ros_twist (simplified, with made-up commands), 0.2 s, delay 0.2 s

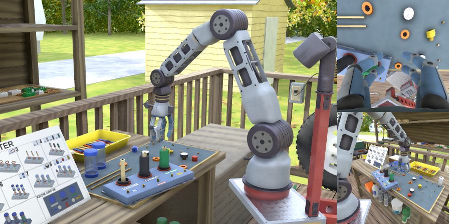R 630 -376 152, 0 0 -100, -66 -76 0, 40, tips 18 -28 147, 18 28 147, -18 28 146, -18 -28 146. Base. Camera 914 1265 670, -18 -95 -24, -98 18 1

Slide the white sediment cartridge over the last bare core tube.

twist: {linear: {x: -0.011, y: -0.172, z: -0.013}, angular: {x: -0.03, y: 0.00, z: 1.31}}
gripper: {position: 0.040}
thumb: {thumb_x: 0.000, thumb_y: 0.000, thumb_z: 0.000}
index: {index_x: 0.000, index_y: 0.000, index_z: 0.000}
middle: {middle_x: 0.000, middle_y: 0.000, middle_z: 0.000}
ring: {ring_x: 0.000, ring_y: 0.000, ring_z: 0.000}
cmd_vel: {linear: {x: 0.000, y: 0.000}, angular: {z: 0.00}}
